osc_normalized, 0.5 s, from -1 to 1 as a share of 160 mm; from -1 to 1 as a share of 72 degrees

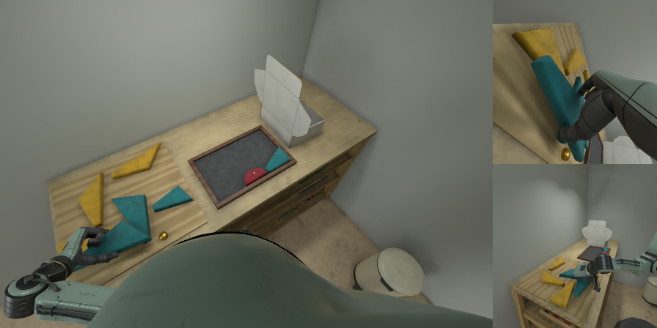R 426 390 87, 21 -53 -82, 93 37 0, 53, tips 20 7 149, 20 105 150, 8 53 76, -13 50 68. Base. Camera 100 -18 857, 56 -15 -82, -27 -96 0

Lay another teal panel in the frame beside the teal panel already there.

[0.392, -0.720, 0.000, 0.003, 0.001, 0.161, 0.34, 0.000, 0.000, 0.000, 0.000, 0.000, 0.000, 0.000, 0.006, -0.007, -0.006, 0.012, -0.003, 0.000, 0.000, 0.000]
